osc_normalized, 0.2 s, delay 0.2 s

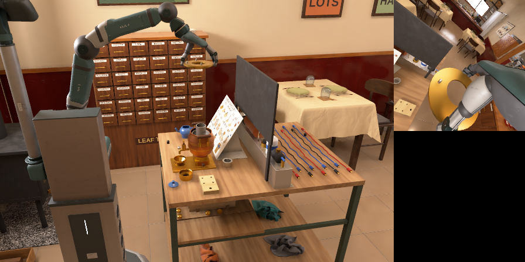R 4 -528 662, 1 -2 -100, -15 -99 2, 96, tips 16 -20 118, 21 114 120, 4 114 119. Base. Camera -1285 -364 974, 90 -11 -43, -12 -99 -1

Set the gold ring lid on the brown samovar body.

[0.000, 0.000, 0.000, 0.000, 0.000, 0.000, -1.00, 0.000, 0.000, 0.000, 0.000, 0.000, 0.000, 0.000, 0.000, 0.000, 0.372, 0.002, 0.015]
